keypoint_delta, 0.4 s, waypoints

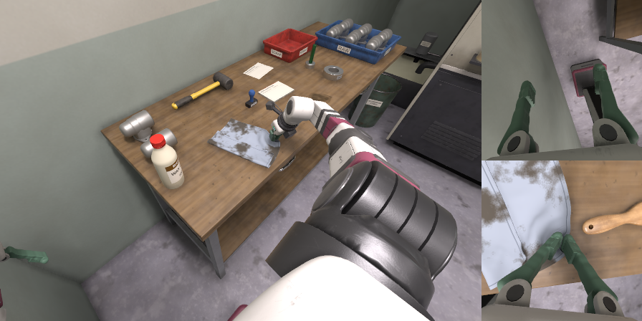R 130 600 622, -21 91 37, 87 0 48, 1. L -517 559 122, 0 100 0, 69 0 72, 100. Camera 626, 0 77 64, 100 0 0

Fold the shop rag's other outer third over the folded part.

R442473483503501501495501497 L500500499499500501499500501
